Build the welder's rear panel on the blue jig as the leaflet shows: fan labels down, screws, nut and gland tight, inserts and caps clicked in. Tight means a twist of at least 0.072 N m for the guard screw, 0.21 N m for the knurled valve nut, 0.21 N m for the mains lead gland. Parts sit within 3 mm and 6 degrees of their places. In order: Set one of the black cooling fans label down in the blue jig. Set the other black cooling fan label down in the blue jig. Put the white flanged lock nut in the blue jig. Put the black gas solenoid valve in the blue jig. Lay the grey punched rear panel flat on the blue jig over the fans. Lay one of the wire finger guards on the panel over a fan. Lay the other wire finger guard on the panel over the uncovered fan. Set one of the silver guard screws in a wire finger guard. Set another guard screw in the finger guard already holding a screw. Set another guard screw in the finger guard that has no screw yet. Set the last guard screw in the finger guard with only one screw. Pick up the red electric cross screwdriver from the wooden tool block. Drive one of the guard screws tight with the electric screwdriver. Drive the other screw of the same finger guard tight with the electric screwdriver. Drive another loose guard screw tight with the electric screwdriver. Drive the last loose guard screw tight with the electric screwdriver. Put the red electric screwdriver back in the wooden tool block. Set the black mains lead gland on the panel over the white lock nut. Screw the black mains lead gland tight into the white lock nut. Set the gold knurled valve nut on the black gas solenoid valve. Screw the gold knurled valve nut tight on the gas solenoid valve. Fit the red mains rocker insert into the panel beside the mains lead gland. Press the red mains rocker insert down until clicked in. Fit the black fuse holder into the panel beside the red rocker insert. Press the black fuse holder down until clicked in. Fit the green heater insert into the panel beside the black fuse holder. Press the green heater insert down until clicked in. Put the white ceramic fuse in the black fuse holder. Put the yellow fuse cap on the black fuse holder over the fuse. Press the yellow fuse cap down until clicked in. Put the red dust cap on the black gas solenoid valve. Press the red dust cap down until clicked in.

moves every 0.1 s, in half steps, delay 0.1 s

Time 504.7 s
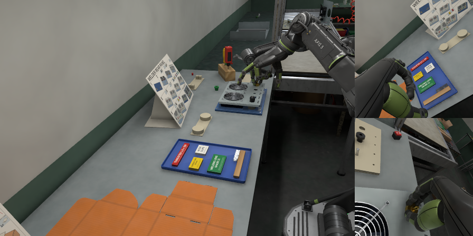C528 R607660642503600501579497561009t518536623i525557625m506563626r490543556l478542551e659599625 L568595474501600500593499464061t514494625i519469588m504368619r491467567l481466562e607574394

hold
hold
Rt498505499i498497499m500494498r500500501l500499501
Rt497497500i500504499m500499498r500499505l501498504e496488498
Rt497490501i500510500m500505499r500497507l501498506
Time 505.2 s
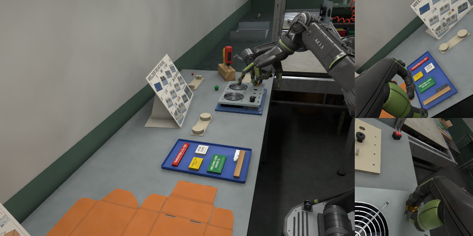C528 R607660642503600501579497561010t518535623i524558625m506563626r490543556l478542551e659599625 L568595474501600500593499464061t514494625i519469588m504368619r491467567l481466562e607574394

Rt497489501i499511500m500506499r500499506l500500506
Rt498491501i499509501m500505500r500499506l500499505
Ri499503500l501499503
Rt499498500
hold
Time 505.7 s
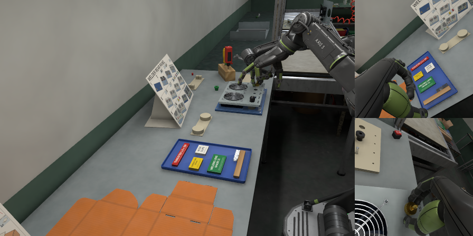C528 R607660641503600501579497561031t515524624i524570626m506570625r490540566l478539559e659597625 L569595473501600501593500464061t514494625i519469588m504368619r491467567l481466562e607574394

hold
R502502501500498500500
R504502502500468500500e516488509
R504500502500426500500
R506500501500400500500
R506500501500394500500
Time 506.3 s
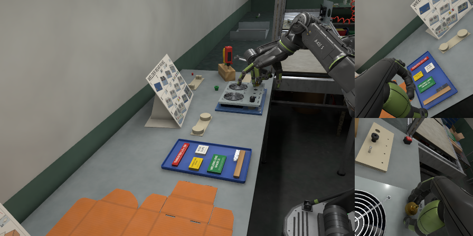C528 R606660641502600501561498579031t515524624i524570625m506570625r490540566l479539560e663595627 L568595473501600501593499464061t514494625i519469588m504368619r491467567l481466562e607574394

R504500500500392500500
R503500499499392502500
R504500500499392502500
R504498500499394502500e598498512
R504498500501400503500
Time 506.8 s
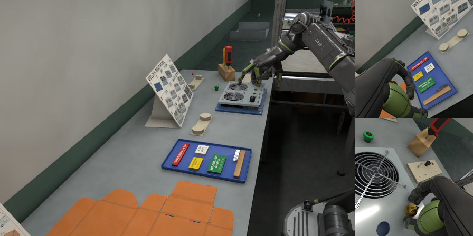C528 R607661641501600501468499595031t516524624i524570625m506570625r490540566l479539560e687594634 L568595473501600501593499464061t514494625i519469588m504368619r491467567l481466562e607574394

R504498500501406503500
R504498500499412502500
R502498501499422502500
R501498503499432502500
R503498503499436502500
